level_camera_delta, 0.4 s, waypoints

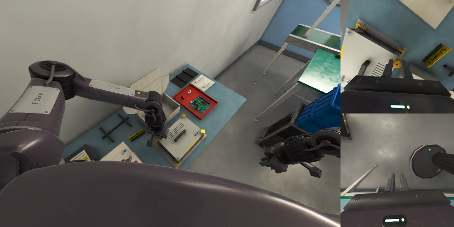R 437 610 112, -1 100 0, -63 -1 -77, 12. L -64 645 250, 0 100 0, -95 0 32, 23. Base. Head 10 58. Camera 741, 0 85 53, 100 0 0

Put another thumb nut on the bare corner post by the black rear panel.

R500500500 L502514500500500500477 B500500500 E500500
